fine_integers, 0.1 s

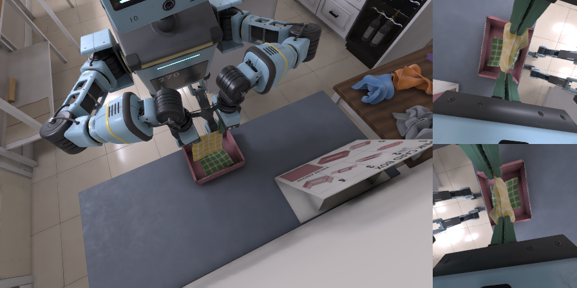R 464 -54 217, 0 19 -98, 100 1 0, 2. L 464 42 216, 0 -21 -98, -100 0 0, 4. Base. Camera 806 -83 819, -44 13 -89, 39 92 -6
46385,-5379,21673,-21109,-21260,-2014,187,46439,4232,21594,21161,-21089,2199,381,0,0,0

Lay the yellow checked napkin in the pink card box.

44239,-5624,21374,-21098,-21259,-1989,109,44225,4064,21393,21151,-21094,2195,519,-1,10,0
